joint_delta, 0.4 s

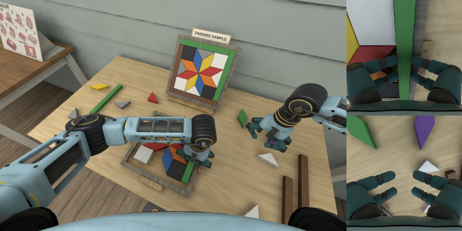R joints 63 86 -77 127 -99 81 -2, 359 -328 76, 0 0 -100, -72 -69 0, 29, tips 19 -23 109, 19 22 110, -19 22 109, -19 -22 109. L joints 58 4 -88 99 -122 95 -21, 312 -81 11, 0 0 -100, -42 -91 0, 18, tips 19 17 108, 19 -17 108, -19 -17 108, -19 17 108. Torso joints 698. Base. Head 0 55. Camera 125 -2 567, 57 0 -82, 0 -100 0

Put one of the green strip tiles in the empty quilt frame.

R500500500500500500500499i500500500m500500500r500501500 L501499500500501500500499t500501500i500499500m500499500r500501500
